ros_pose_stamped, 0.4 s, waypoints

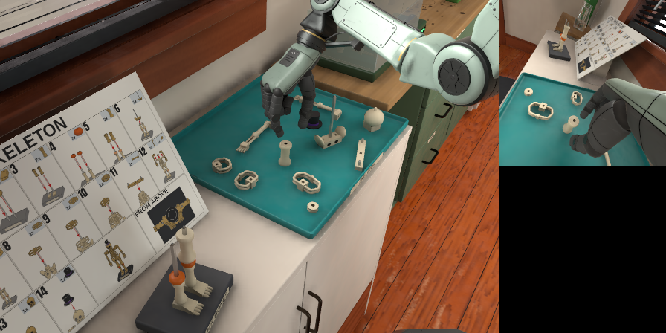R 528 -96 92, -12 7 -99, 50 87 0, 23, tips 20 27 149, 20 85 151, 8 53 89, -13 48 80. Camera 165 718 694, 38 -68 -63, -87 -49 0
pose: {position: {x: 0.5276, y: -0.0961, z: 0.0925}, orientation: {x: -0.257, y: -0.964, z: -0.016, w: 0.068}}
gripper: {position: 0.0228}
thumb: {thumb_x: 0.0197, thumb_y: 0.0269, thumb_z: 0.1489}
index: {index_x: 0.0199, index_y: 0.0849, index_z: 0.1506}
middle: {middle_x: 0.0081, middle_y: 0.0527, middle_z: 0.0893}
ring: {ring_x: -0.0133, ring_y: 0.0484, ring_z: 0.0798}

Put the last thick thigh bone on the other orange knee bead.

pose: {position: {x: 0.5292, y: -0.0772, z: 0.0790}, orientation: {x: -0.257, y: -0.964, z: -0.018, w: 0.065}}
gripper: {position: 0.0229}
thumb: {thumb_x: 0.0198, thumb_y: 0.0267, thumb_z: 0.1489}
index: {index_x: 0.0198, index_y: 0.0846, index_z: 0.1505}
middle: {middle_x: 0.0081, middle_y: 0.0529, middle_z: 0.0893}
ring: {ring_x: -0.0133, ring_y: 0.0485, ring_z: 0.0800}
